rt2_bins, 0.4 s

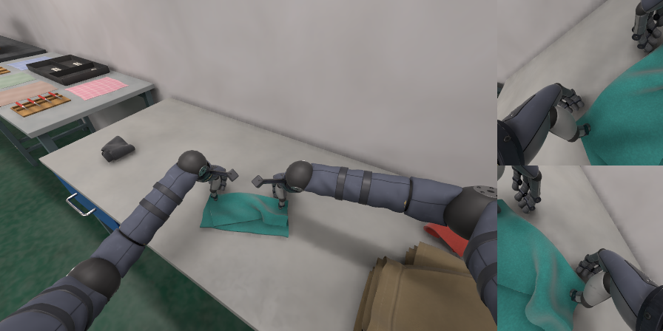R 593 -101 821, -6 -1 -100, 99 10 -6, 36, tips 15 21 124, 21 72 125, 4 72 125, -12 73 122, -28 75 109. L 627 103 822, -7 2 -100, -96 28 7, 36, tips 15 -21 124, 21 -72 125, 4 -72 125, -12 -73 122, -28 -74 109. Base. Head 0 42. Camera 134 0 1388, 74 0 -67, 0 -100 0

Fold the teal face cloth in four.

0 128 128 125 128 128 128 159 128 128 128 128 128 128 128 128 128 128 128 128 128 128 128 127 128 127 128 128 128 159 128 128 128 128 128 128 128 128 128 128 128 128 128 128 128 128 128 128 128 128
